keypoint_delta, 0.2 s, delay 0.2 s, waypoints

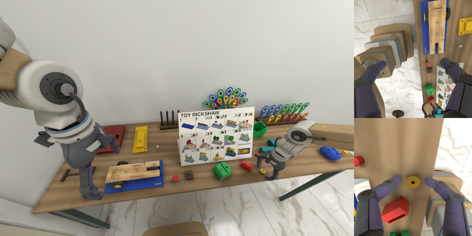R 456 624 288, 0 100 0, 14 0 -99, 45, tips 0 -31 146, 0 31 147. L -179 305 145, 0 100 1, -4 -1 100, 100, tips 0 59 146, 0 -58 146. Base. Head -7 41. Camera 1400, 0 66 75, 100 0 0

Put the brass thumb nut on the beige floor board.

R500500500502499486498500514t500509500i500493500 L500500500499500505502500496t500500500i500500500 B500500500
